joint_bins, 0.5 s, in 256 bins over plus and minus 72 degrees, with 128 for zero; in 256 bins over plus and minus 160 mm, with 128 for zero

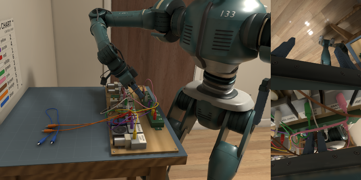R joints 83 69 -109 128 -66 70 -95, 219 -192 82, -51 39 -77, -61 -79 0, 10. L joints 99 74 -87 117 -82 100 -137, 379 334 227, 0 0 -100, 0 -100 0, 110. Torso joints 390. Base. Camera 862 368 444, -68 -63 -37, -69 72 5

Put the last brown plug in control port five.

132 129 125 132 128 126 130 0 128 128 128 128 128 128 128 255 128 128 128 128
